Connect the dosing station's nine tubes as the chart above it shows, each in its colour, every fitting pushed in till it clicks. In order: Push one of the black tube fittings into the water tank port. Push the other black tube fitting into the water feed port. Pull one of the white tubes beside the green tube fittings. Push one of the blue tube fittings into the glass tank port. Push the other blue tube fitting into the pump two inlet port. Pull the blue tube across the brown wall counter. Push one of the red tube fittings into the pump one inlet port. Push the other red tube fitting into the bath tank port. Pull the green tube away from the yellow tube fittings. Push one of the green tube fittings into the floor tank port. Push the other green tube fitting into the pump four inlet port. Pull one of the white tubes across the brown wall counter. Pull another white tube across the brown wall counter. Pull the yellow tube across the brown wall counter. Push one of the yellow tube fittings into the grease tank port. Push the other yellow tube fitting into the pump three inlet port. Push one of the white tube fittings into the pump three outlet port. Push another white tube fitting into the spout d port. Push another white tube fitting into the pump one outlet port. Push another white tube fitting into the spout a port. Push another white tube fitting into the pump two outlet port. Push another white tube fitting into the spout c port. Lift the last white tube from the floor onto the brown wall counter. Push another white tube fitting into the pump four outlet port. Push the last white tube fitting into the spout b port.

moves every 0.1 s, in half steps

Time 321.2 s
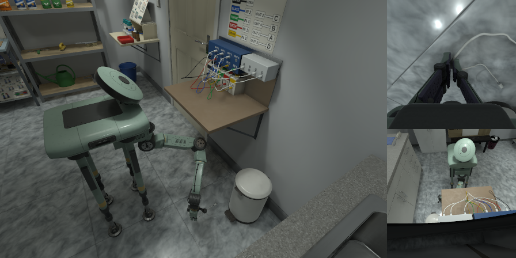C539 R508846421500600500517500599003e513742502

R457442422500482500500
R451444419500480500500e509496435
R450448417500476500500e507496427
R450450417500474500500e504496424
R449450416500474500500
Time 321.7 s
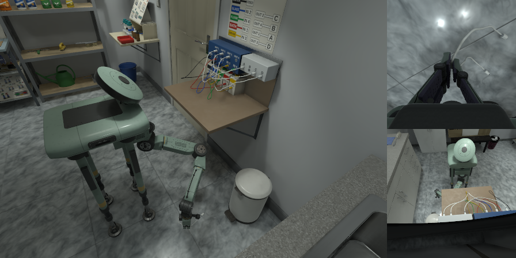C539 R495832400500600500496500600003e515741485

R450450417500474500500
R450446420500474500500
R449442422499474501500e491490422
R449438424500474500500e490482423
R453436429500474500500e487480426
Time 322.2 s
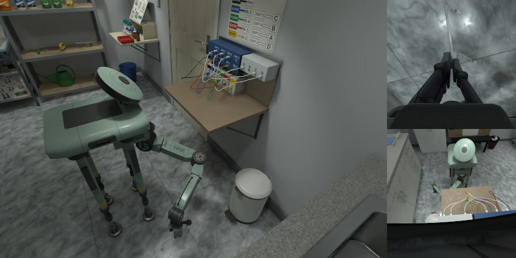C539 R481817380500600500473500596003e513739465

R451430430500474500500e484480429
R454430433500474500500e481476429
R457432439500476500500e481474438
R458434443500476500500e478472438
R464440451500480500500
